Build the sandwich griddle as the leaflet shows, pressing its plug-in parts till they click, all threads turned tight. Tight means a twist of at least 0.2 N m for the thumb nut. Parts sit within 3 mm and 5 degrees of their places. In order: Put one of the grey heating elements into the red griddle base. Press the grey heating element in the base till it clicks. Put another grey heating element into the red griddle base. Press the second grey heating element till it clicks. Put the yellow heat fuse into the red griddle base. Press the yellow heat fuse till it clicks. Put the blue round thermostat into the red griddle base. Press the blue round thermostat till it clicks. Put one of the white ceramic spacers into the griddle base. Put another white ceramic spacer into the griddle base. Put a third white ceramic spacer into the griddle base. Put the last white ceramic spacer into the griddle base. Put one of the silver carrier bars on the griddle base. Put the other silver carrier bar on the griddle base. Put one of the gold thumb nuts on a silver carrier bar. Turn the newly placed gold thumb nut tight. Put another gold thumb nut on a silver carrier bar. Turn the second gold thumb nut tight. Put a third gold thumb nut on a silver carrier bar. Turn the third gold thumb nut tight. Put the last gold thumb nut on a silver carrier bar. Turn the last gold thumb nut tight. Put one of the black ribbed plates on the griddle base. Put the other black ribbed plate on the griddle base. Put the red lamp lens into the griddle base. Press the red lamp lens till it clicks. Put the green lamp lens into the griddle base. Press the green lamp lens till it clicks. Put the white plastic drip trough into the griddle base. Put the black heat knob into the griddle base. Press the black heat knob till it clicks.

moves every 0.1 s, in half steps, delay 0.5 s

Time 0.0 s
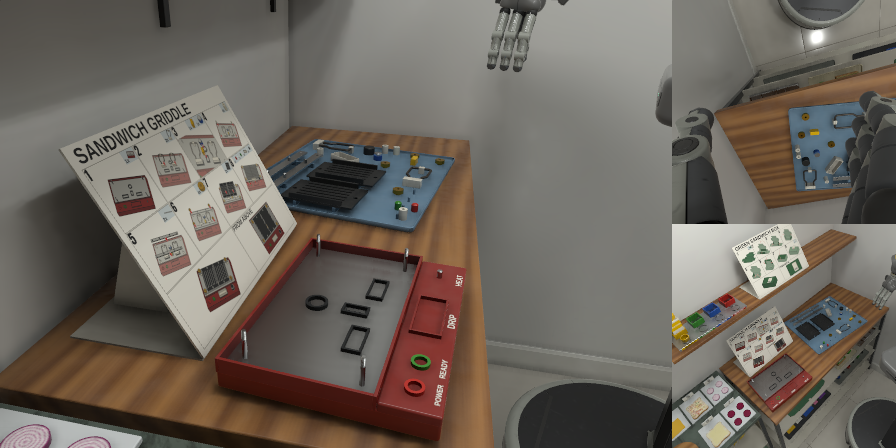C525 R610538585500600500450500413152t500408676i530590678m500590678r470590678e649414513

hold
R500506500
R500518500e500518500
R500534500e501536498
R500546500e500544500
R500552500e497544503
R500548500e498542501
R500540500e500540500
R500532500e503538497
R500520500e506532493
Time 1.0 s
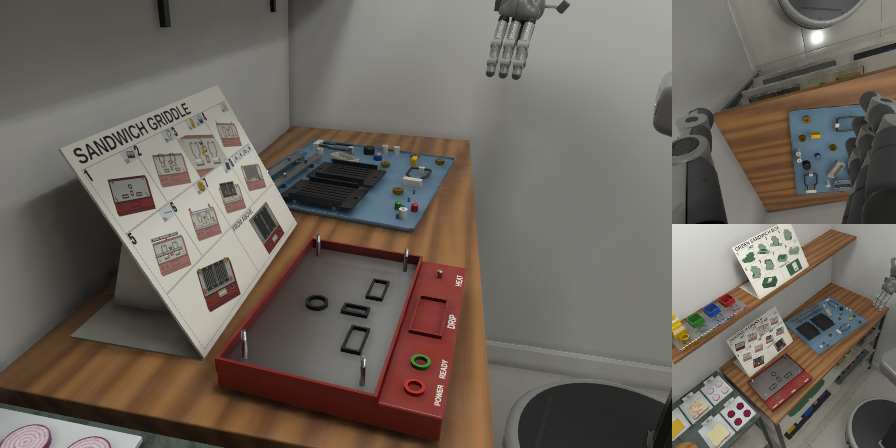C525 R610546585500600500450500413152t500408676i530590678m500590678r470590678e648421513

hold
hold
hold
hold
hold
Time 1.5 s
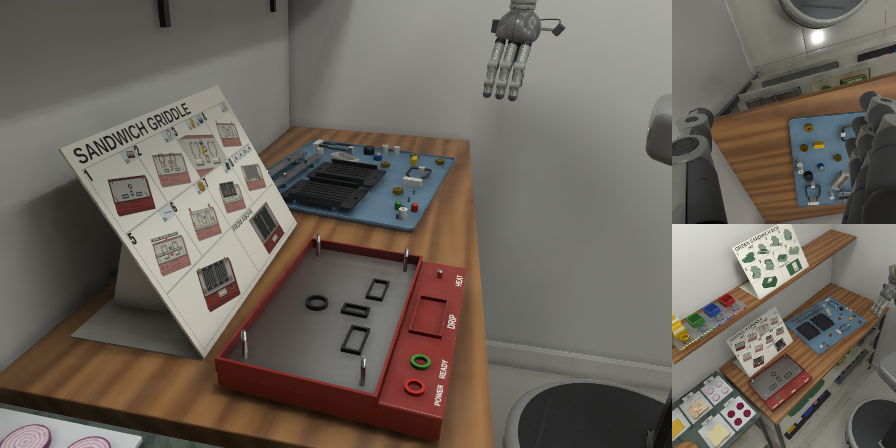C525 R610556585500600500450500413152t500408676i530590678m500590678r470590678e649431513

R494504490500504500500t500507500i500493500m500493500r500493500
R485508479500512500500t500512500i500488500m500488500r500488500
R469514461500522500500t500511500i500489500m500489500r500489500
R453520444500530500500t500509499i500490499m500490499r500490499
R439528426500540500500t500507499i500490499m500490499r500490499
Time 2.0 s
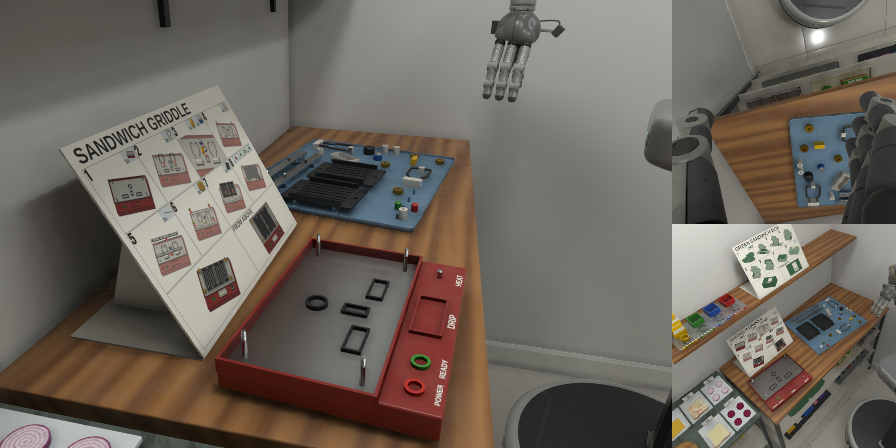C525 R610556585500600500450500414152t500408676i530590678m500590678r470590678e649432513

R430532413500546500500t500506500i500489500m500489500r500489500
R426534406500550500500t500507500i500488500m500488500r500488500
R426534406500552500500t500507500i500488500m500488500r500488500
R425534408499552502500t500508499i500488500m500488500r500488500
R425534408499550502500t500509499i500488500m500488500r500488500
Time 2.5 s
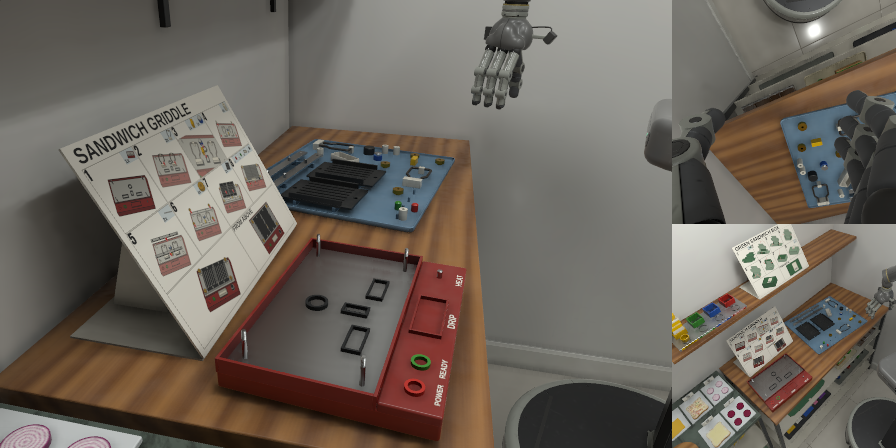C525 R600561573500600500431500428126t500423676i530572678m500572678r470572678e646432509

R427534408499550502500t500509500i500488500m500488500r500488500e451518458
R429534411499550502500t500510500i500488500m500488500r500488500
R436528421498544499500t500511500i500488500m500488500r500488500
R449522437498534501500t500511500i500495500m500495500r500495500
R466516456499524502500t500511500i500495500m500495500r500495500
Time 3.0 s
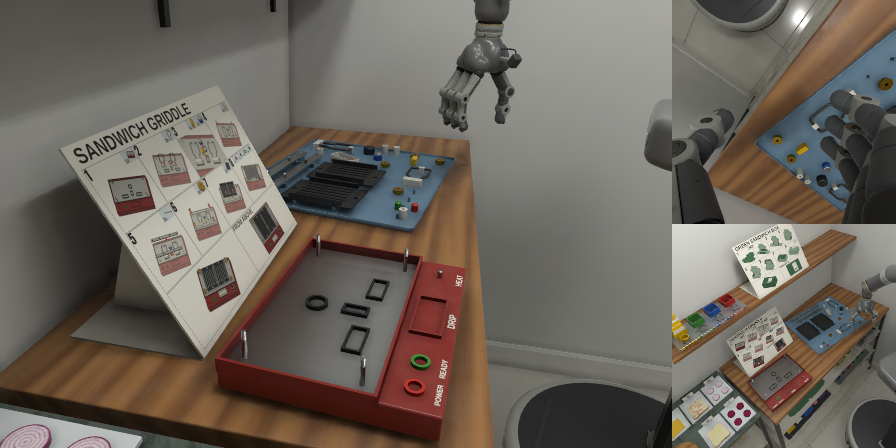C525 R580570547500600500405501469098t500433676i530554678m500554678r470554678e635434500

R480508474499514502500t500512500
R490504489499506502500t500512500
Rt500504500i500497500m500497500r500497500
Rt500513498i500492499m500492499r500492499
Rt500504500i500498500m500498500r500498500
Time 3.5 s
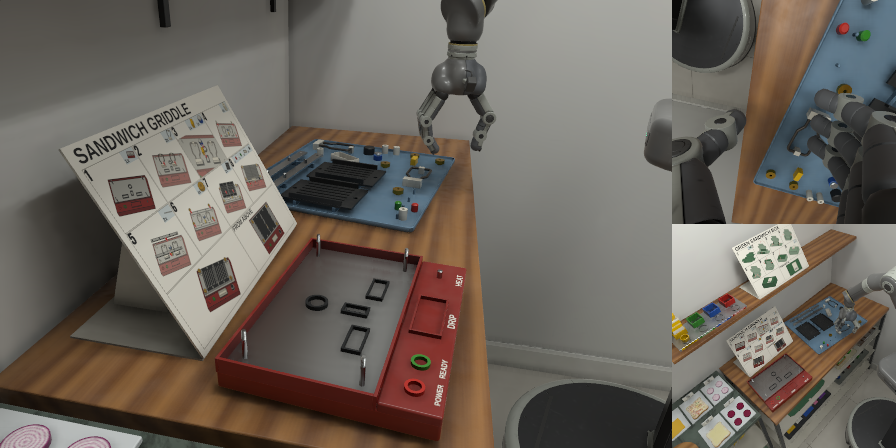C525 R564577528501600500400501505070t500448676i530541678m500541678r470541678e624440490

Rt500502500i500502500m500502500r500502500
B500500494
B500500484
Rt500499500 B500500472
R501500502 B500500461
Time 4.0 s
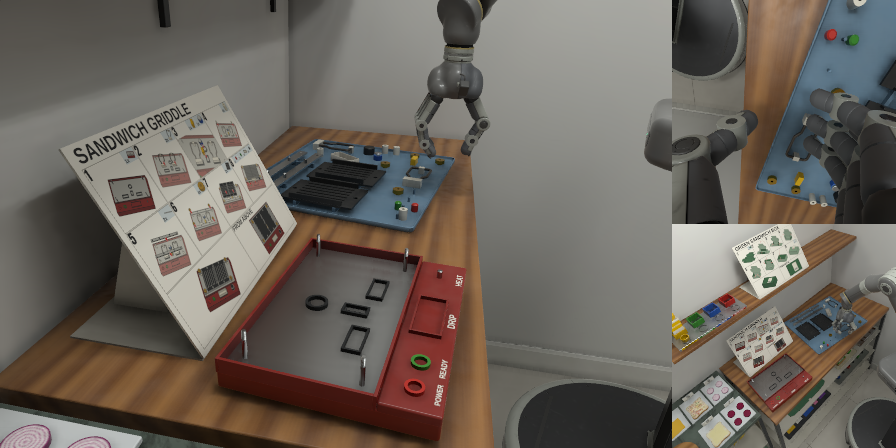C525 R563578526500600500400500508050t500462675i530535678m500535678r470535678e623440489

B500500451
R501500502 B500500443
B500500436
B500500431
B500500427
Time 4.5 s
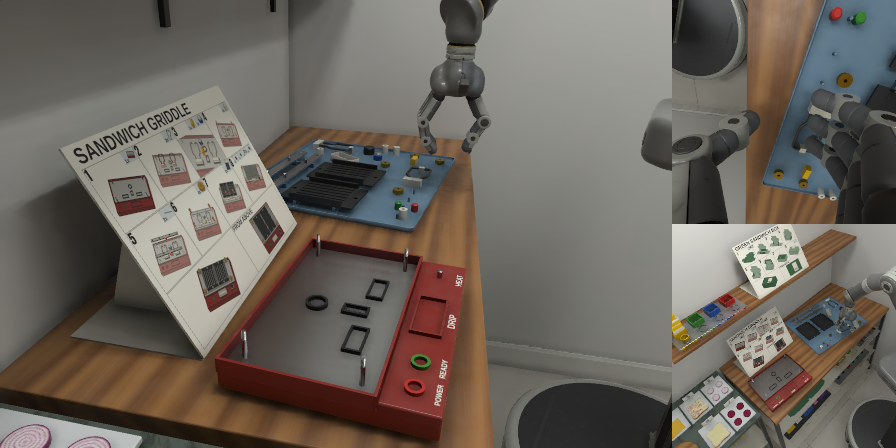C525 R567578536500600500401500515054t500460676i530538678m500538678r470538678e624440494

R502498501 B500500424
B500500423
B500500424
R500500500 B500500426
B500500431
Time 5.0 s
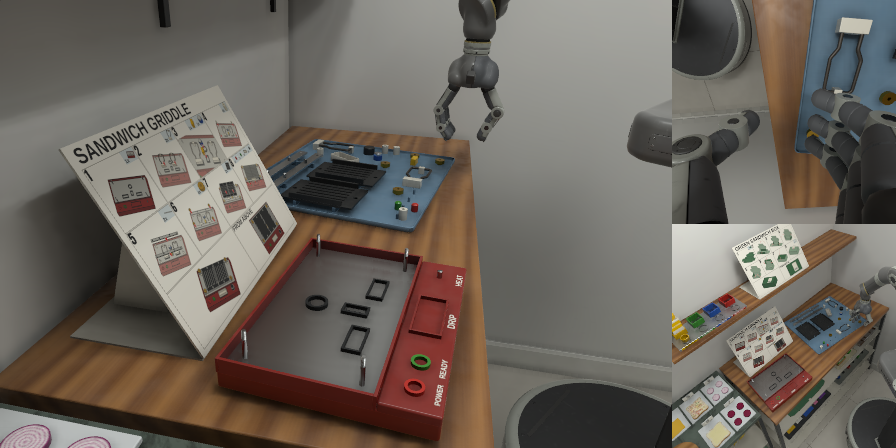C525 R587578568500600500409500542054t500460676i530538678m500538678r470538678e630440510

B500500438
B500500445
B500500453
R498500499 B500500463
B500500474
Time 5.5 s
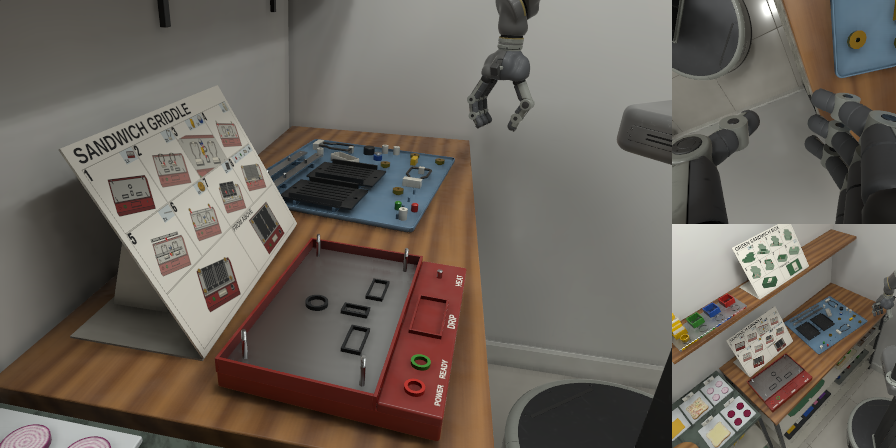C525 R613578591500600500423500564054t500460676i530538678m500538678r470538678e641440526

B500500485
R497500497 B502500497
B511500511
B524501527
B538501541
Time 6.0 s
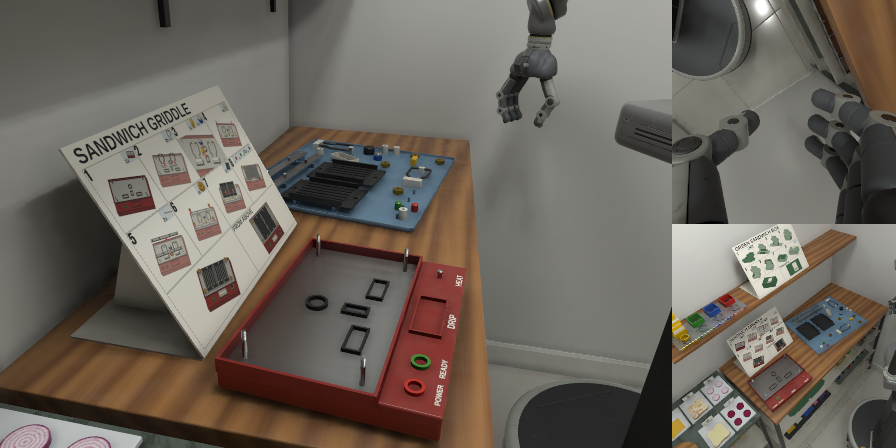C525 R632578602500600500435500576054t500460676i530538678m500538678r470538678e649440533

B548502551
R498502501 B555503559
B559503563
B559503561
B555503558
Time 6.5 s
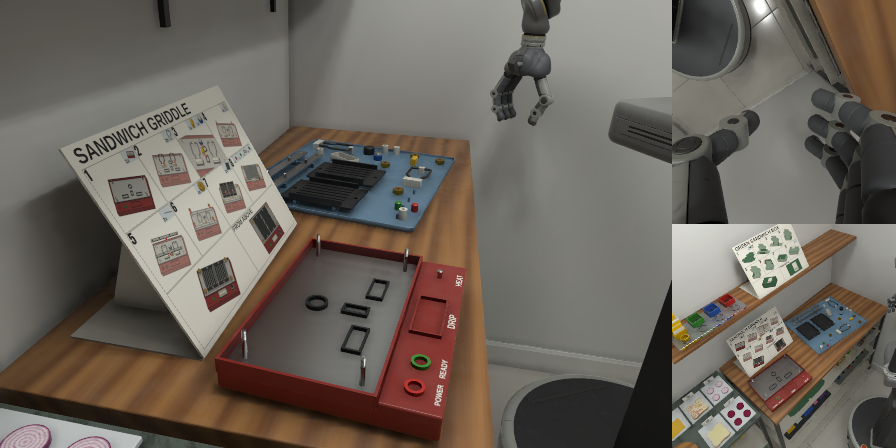C525 R621578607499600500430499571054t500460676i530538678m500538678r470538678e643440540

B547502550
B536502538
B523501525
R504498499
R506498502
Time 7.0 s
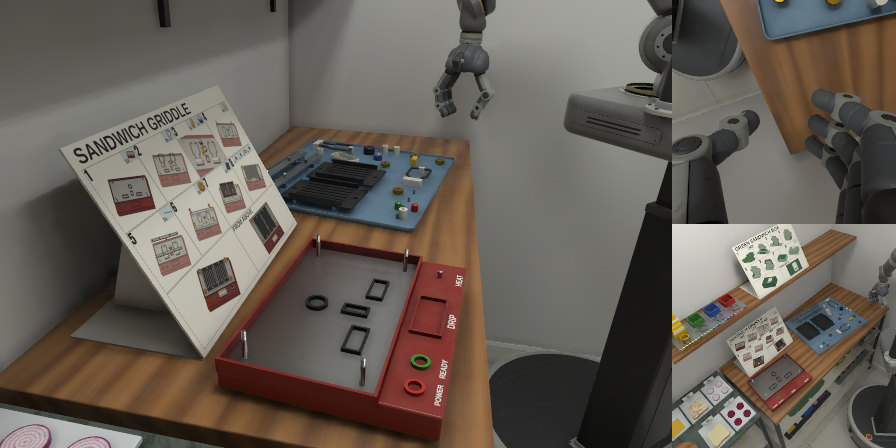C525 R582578617500600500415500553054t500460676i530538678m500538678r470538678e619440556

hold
hold
hold
Rt500497501i500505501m500503501r500505501
Rt500484505i500523503m500515504r500523503
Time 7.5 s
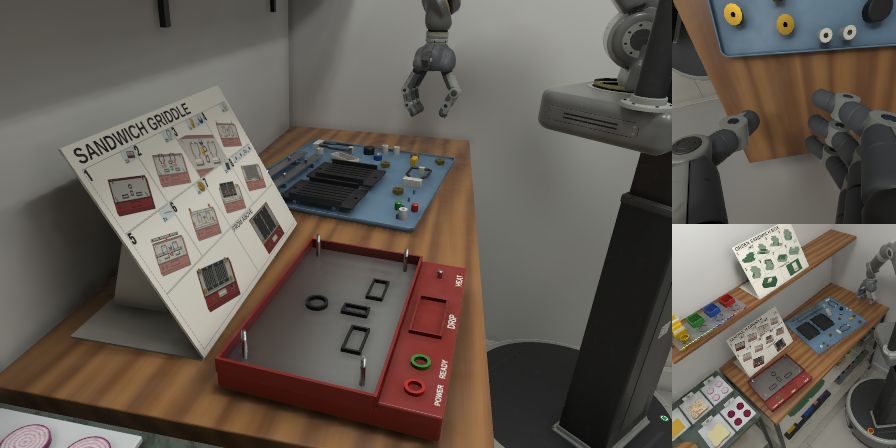C525 R569578619500600500411500546054t500460676i530538678m500538678r470538678e610440561

Rt500466505i500556497m500534504r500556497
Rt500455500i500571484m500541500r500571484
Ri500551483m500536496r500551483
Ri500528485r500528485
Rt500489496i500515489r500515489
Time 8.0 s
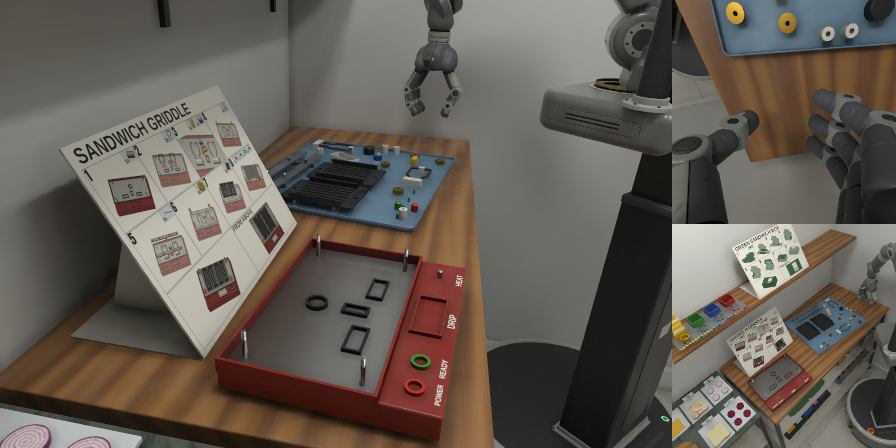C525 R569578619500600500411500546064t500456677i530546680m500543680r470545680e610440561

Rt500493497i500510492r500510492
hold
R496500499500504500500t500506499m500492500
R488500497500510500500t500511500m500489500
R471502492500522500500t500511499m500490499
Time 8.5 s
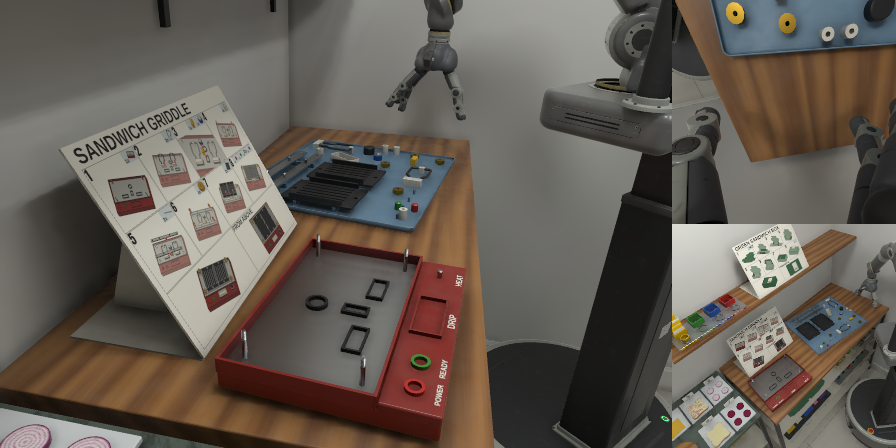C525 R569578619500600500411500546152t500412678i530620661m500589679r470620661e610440561

R452502487502538499500t500509499m500490499
R432504482502556499500t500507499m500490499
R413506477502572501500t500506500m500489500
R397506477504582501500t500507500m500488500
R386506476504586501500t500507500m500488500
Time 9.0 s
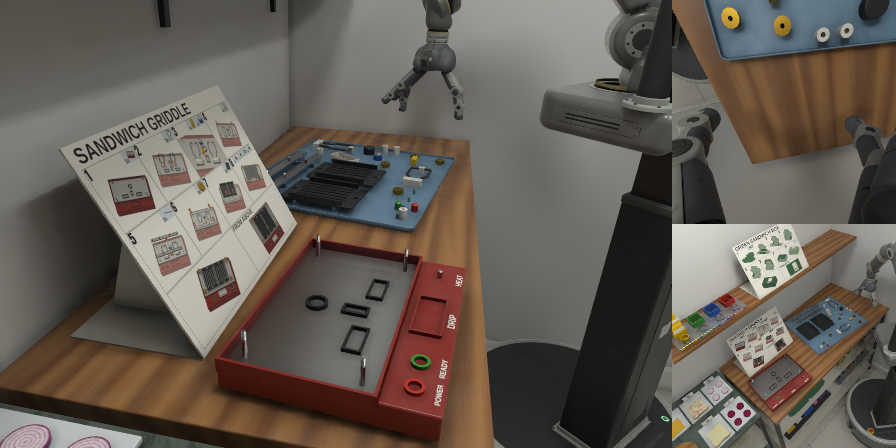C525 R565578618500600500418500558134t500420676i530625657m500578678r470625657e608441560

R381506481504580501500t500508500m500488500e424568453
R378506490504568501500t500508500m500488500
R376510498503554503500t500508500m500488500
R378518507503542503500t500509500m500488500
R387522513503534503500t500509500m500488500
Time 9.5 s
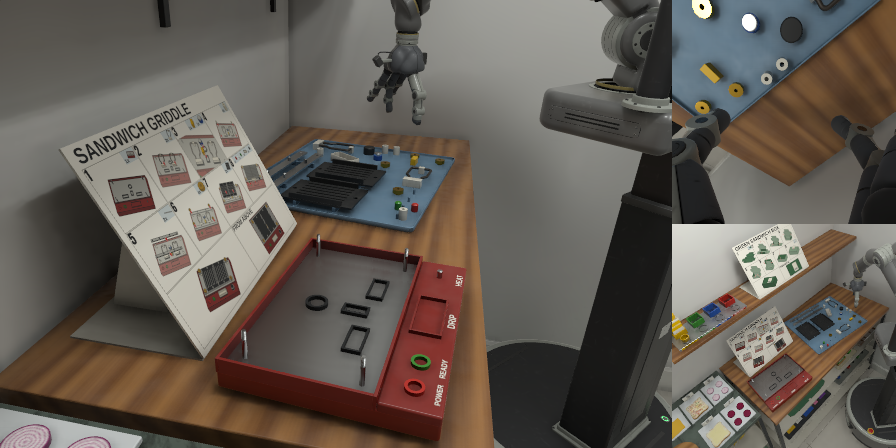C525 R541579612501600502470499595109t500429676i530625657m500561678r470625657e591452550

R395518515503528503500t500510500m500495500
R405512516501524504500t500510500m500495500
R417506517501518504500t500509500
R427504516501514502500t500511500
R452510510501508502500t500507500m500499500
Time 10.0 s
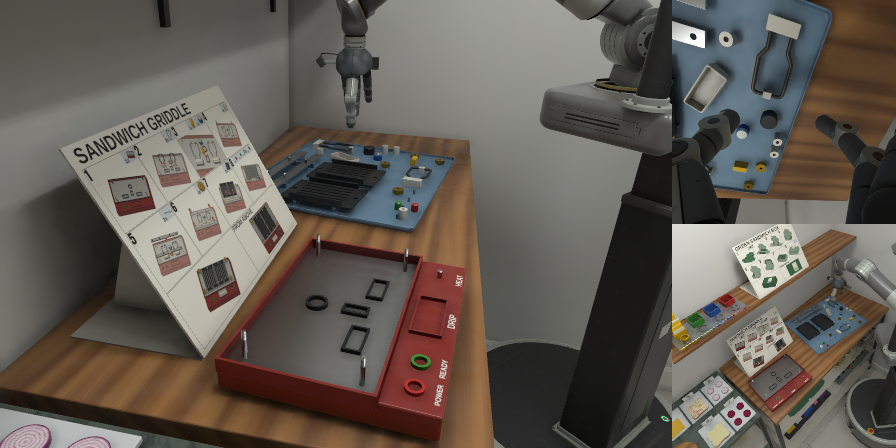C525 R508583612503600504520495598080t500440676i530625657m500543678r470625657e573476547

R478518506t500507499i500499501m500487498r500499501
R495512505t500502500i500500499m500499500r500500499
Rt500506499i500499500m500494499r500499500
R499498502499500502500t500503500i500502498m500506501r500502498
Rt500503500
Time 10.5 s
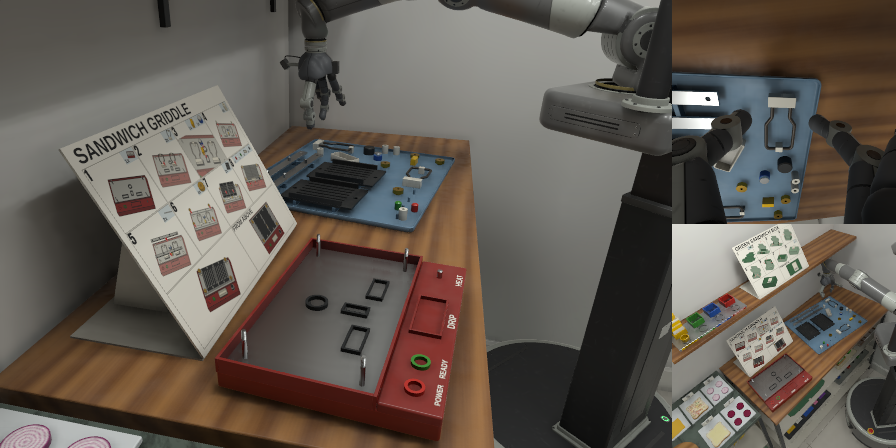C525 R486586614503600505536494593061t500454676i530625657m500539678r470625657e566499559

R501500502
R504508501
R508516500
R515530498
R521542497
